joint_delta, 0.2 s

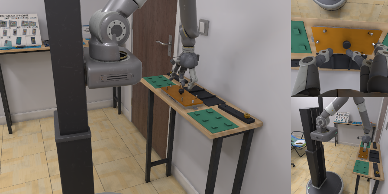R joints -11 39 17 117 -35 29 -54, 502 206 939, 5 1 -100, -10 100 0, 39, tips 0 -32 176, 30 109 169, 0 30 178, -30 109 170. Torso joints 885. Base. Camera -132 -935 1427, 31 86 -40, 95 -32 3

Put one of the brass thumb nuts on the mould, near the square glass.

R518495498500496501485501t500499500i500512491m500500500r500512491
